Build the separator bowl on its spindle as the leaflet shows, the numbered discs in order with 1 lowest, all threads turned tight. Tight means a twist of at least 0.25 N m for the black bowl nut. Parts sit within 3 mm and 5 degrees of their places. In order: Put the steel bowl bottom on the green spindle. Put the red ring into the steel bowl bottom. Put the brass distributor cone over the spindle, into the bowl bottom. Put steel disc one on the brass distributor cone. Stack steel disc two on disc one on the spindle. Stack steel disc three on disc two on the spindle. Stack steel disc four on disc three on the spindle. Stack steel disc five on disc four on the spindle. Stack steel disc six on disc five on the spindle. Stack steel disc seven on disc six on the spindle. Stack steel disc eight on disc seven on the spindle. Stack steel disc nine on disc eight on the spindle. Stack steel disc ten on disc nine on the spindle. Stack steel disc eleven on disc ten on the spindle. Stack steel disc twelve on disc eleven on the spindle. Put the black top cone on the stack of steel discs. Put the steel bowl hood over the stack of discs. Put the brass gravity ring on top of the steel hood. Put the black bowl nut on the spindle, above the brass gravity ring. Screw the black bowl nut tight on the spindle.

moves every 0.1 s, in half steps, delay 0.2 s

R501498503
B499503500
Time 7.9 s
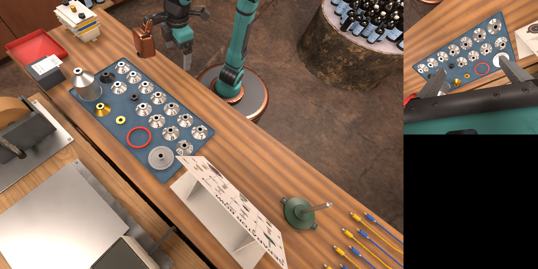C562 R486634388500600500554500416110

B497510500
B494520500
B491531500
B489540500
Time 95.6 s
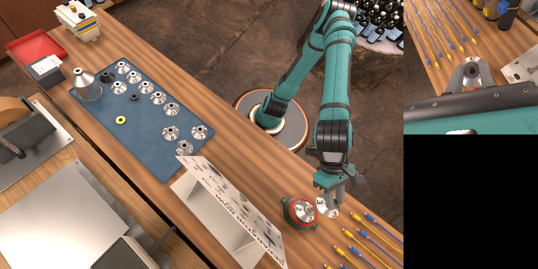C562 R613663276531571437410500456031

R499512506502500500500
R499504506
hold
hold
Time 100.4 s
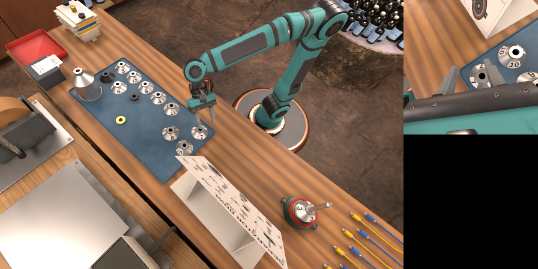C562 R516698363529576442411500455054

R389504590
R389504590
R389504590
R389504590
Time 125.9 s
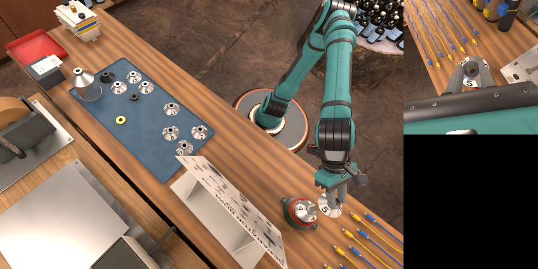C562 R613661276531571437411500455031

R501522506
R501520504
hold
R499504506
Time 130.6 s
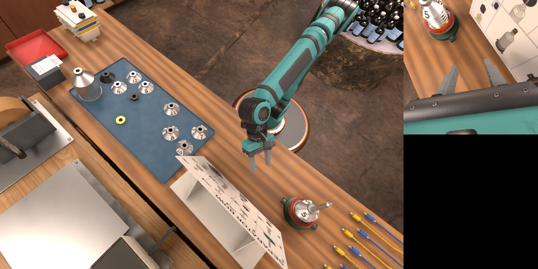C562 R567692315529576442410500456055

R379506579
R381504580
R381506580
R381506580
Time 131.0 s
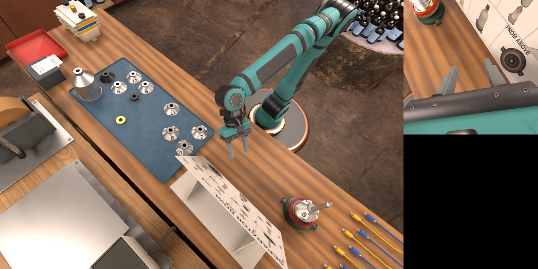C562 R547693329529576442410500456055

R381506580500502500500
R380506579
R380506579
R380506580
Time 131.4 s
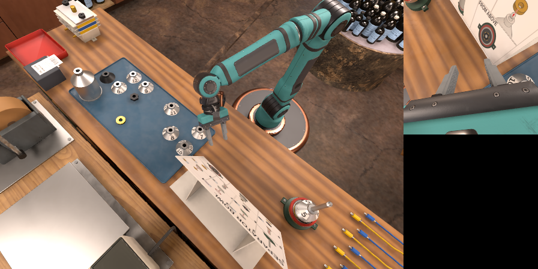C562 R527695342529576442410500456055

R382506580
R382506580
R382506580
R380506578
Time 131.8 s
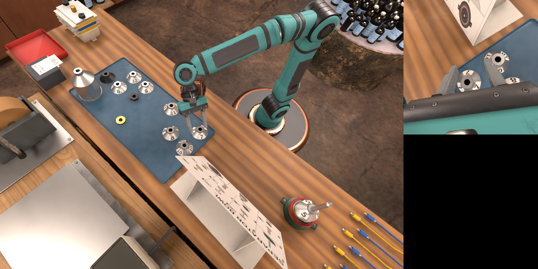C562 R506696356528576442410500456055

R382506578
R382506578
R382506578502502500500
R382504578
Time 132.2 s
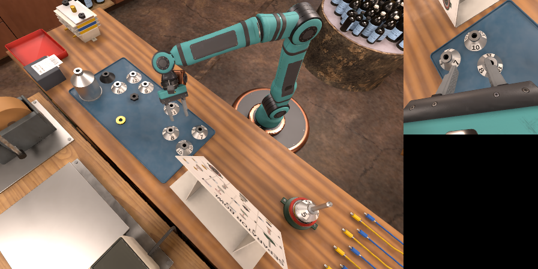C562 R486697369529576442410500456055

R384504579
R384504579
R385506577
R385506575500502502500
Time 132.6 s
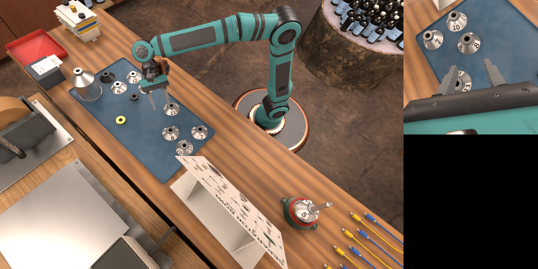C562 R465698383528576442410501457055

R385504577
R385504577
R386504578
R386506577
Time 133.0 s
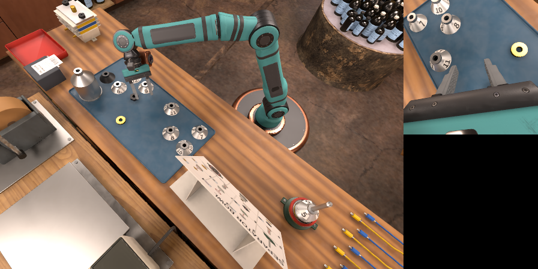C562 R445699396528577442409500458055

R386504577
R388508575
R395516570
R418526555
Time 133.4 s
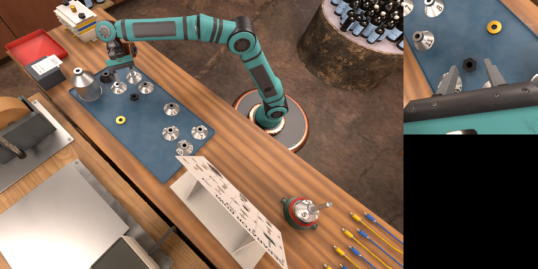C562 R425700409527577442409500458055

R447532536
R475528518
hold
hold
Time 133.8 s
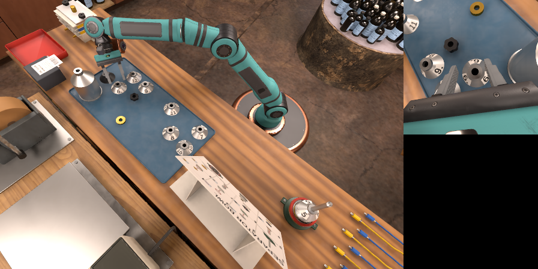C562 R411705418527577442409500458055

hold
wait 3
R505498497
hold
R505496497
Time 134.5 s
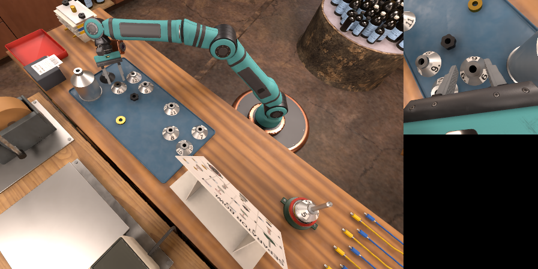C562 R411707419527577442409500458055

hold
hold
R503504496
R503512496
R501516494
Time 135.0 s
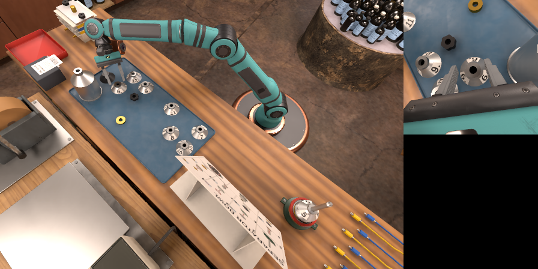C562 R411707418527577442409500458055

R501516496
hold
hold
hold
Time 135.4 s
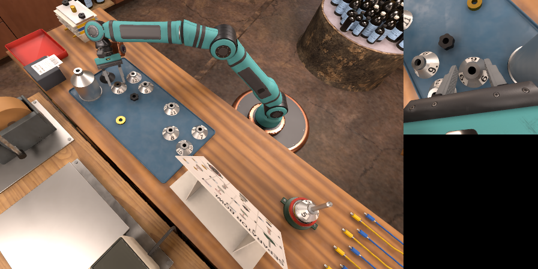C562 R411710418527577442409500458055

R504498501500502500460
R502498500500502500460
R502496498500500500460
R502496498500500500490
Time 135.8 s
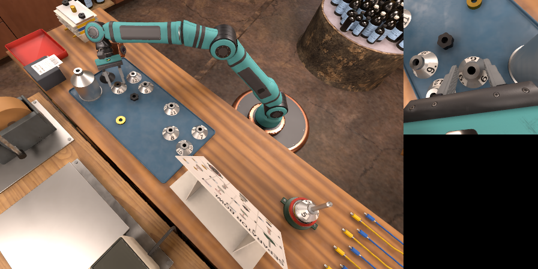C562 R411710418527577442409500458042

R502492498500500500490
R504472499500500500490
R509448497
R527422484
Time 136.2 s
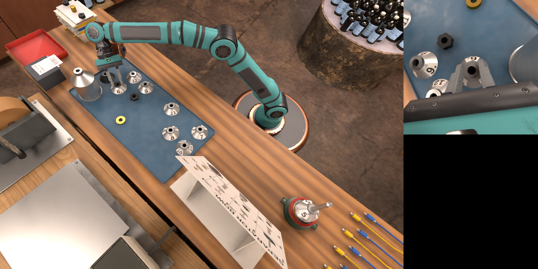C562 R411710418527576442409500458031

R550410467498500500500
R577420448
R598440435
R609460426
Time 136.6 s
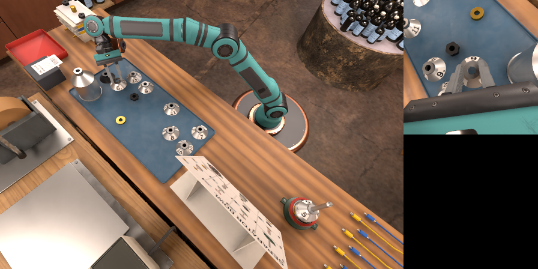C562 R414700415527576441409500458031

R612468423498498500500
R614470423
R614470421
R614470422
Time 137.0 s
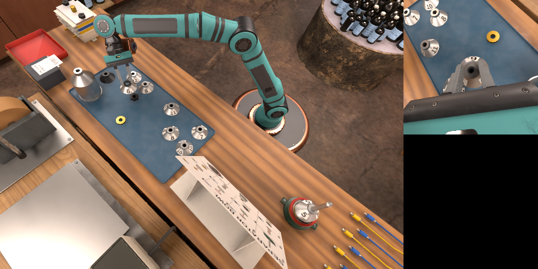C562 R431692404527576441409500458031

R614468422
R614470424498500500500
R614470424
R614470424
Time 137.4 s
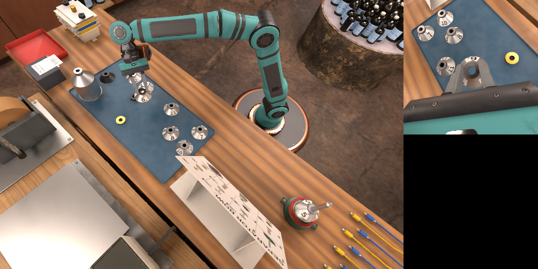C562 R450688390528575440409500458031

R614470422
R614470422498498498500
R614470422
R613470422
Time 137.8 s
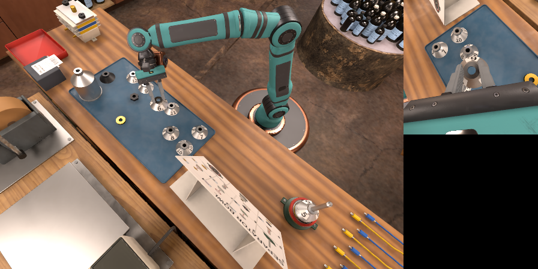C562 R469683377528575440409500458031

R613470423
R614470423
R614470423498500500500
R614470423
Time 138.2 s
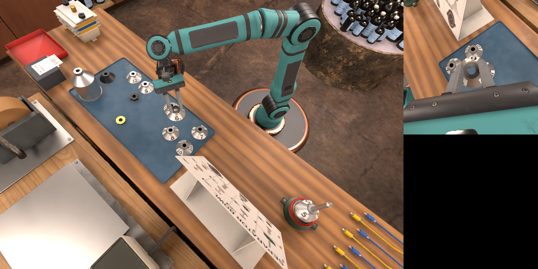C562 R488678363529574440410500457031

R614470423
R614470423498498500500
R613470423
R612470423
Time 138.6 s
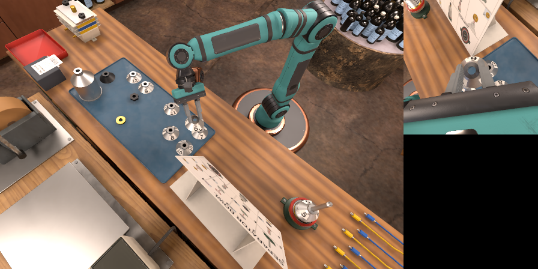C562 R507674350529574439410500457031

R612470423
R612470423498500500500
R612470423
R612470423496500497500
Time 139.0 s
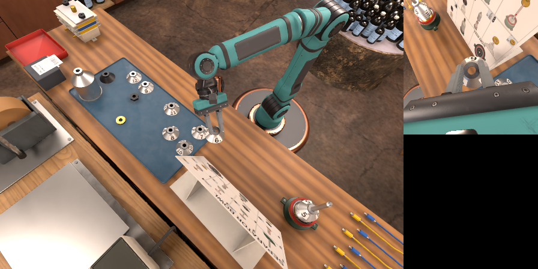C562 R526669337529574439410500457031

R614472422
R614470422
R613470422498498500500
R613470424
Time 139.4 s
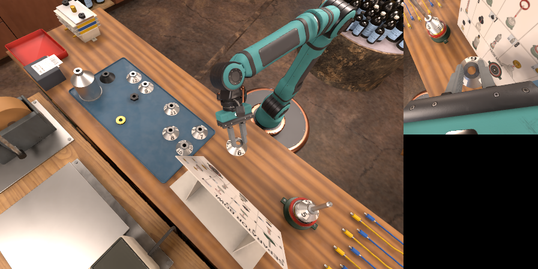C562 R545665323530573438410500457031

R611470424496498499500
R611468424
R611468422
R613470423
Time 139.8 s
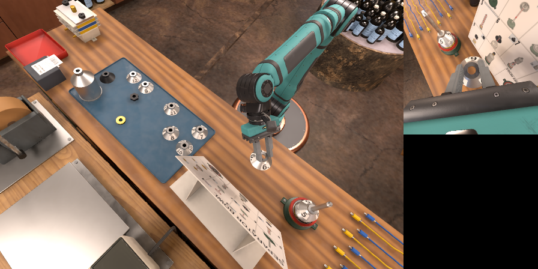C562 R564661310530572438410500456031

R613472423
R613474423
R613476423496498497500
R613482423
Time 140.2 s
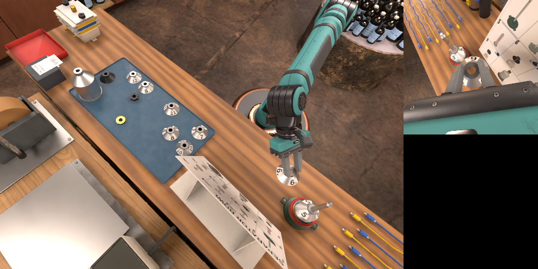C562 R583656296530572438410500456031

R611488424
R595504434
R577520447
R548534467
